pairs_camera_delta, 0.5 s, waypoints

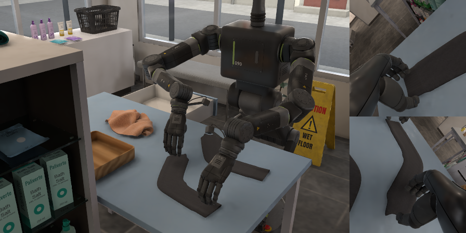R 18 126 1458, 0 91 41, -20 41 -89, 50, tips 15 14 125, 21 79 125, 4 79 125, -12 80 122, -28 82 109. L 115 246 1191, 0 91 41, 70 -29 65, 50, tips 15 -14 125, 21 -79 125, 4 -79 125, -12 -80 122, -28 -82 109. Base. Camera 1557, 0 -91 -41

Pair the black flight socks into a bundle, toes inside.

R: position x=+0 y=+24 z=+10 rotation rx=-0.1 ry=+0.0 rz=+0.1 grip=-1 thumb thumb_x=+0 thumb_y=+0 thumb_z=+0 index index_x=+0 index_y=+0 index_z=+0 middle middle_x=+0 middle_y=+0 middle_z=+0 ring ring_x=+0 ring_y=+0 ring_z=+0 little little_x=+0 little_y=+0 little_z=+0 | L: position x=+0 y=+24 z=+11 rotation rx=+0.0 ry=+0.5 rz=+0.3 grip=-1 thumb thumb_x=+0 thumb_y=+0 thumb_z=+0 middle middle_x=+0 middle_y=+1 middle_z=+0 ring ring_x=+0 ring_y=+0 ring_z=+0 little little_x=+0 little_y=+0 little_z=+0 | base forward=+0 left=+0 turn_left=+0.0
